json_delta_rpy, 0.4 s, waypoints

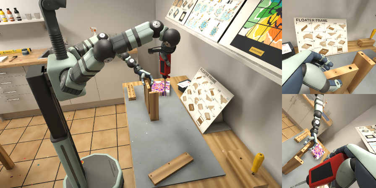R 515 -356 473, 3 15 -99, 34 93 16, 25, tips -17 18 97, 18 51 103, 6 61 105, -12 61 102. L 539 -108 234, -26 -74 -62, -96 24 11, 36, tips 13 -15 104, 17 -63 106, 4 -63 105, -11 -64 102. Base. Camera 107 -1084 816, 31 79 -53, 92 -40 -7

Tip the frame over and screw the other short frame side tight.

{"right": {"position": {"x": -0.6, "y": 0.1, "z": 1.2}, "rotation": {"roll": -0.1, "pitch": -0.1, "yaw": 0.0}, "grip": 0.13, "thumb": {"thumb_x": 24.2, "thumb_y": 45.9, "thumb_z": -17.2}, "index": {"index_x": -0.7, "index_y": -19.9, "index_z": -10.0}, "middle": {"middle_x": -1.7, "middle_y": -16.9, "middle_z": -6.8}, "ring": {"ring_x": 1.9, "ring_y": -8.3, "ring_z": -2.2}}, "left": {"position": {"x": -3.2, "y": -6.7, "z": -5.3}, "rotation": {"roll": 0.0, "pitch": -0.1, "yaw": 0.0}, "grip": 0.25, "thumb": {"thumb_x": 0.0, "thumb_y": -7.4, "thumb_z": 0.0}, "index": {"index_x": 0.0, "index_y": 11.3, "index_z": 0.0}, "middle": {"middle_x": 0.0, "middle_y": 8.5, "middle_z": 0.0}, "ring": {"ring_x": 0.0, "ring_y": 9.7, "ring_z": 0.0}}}
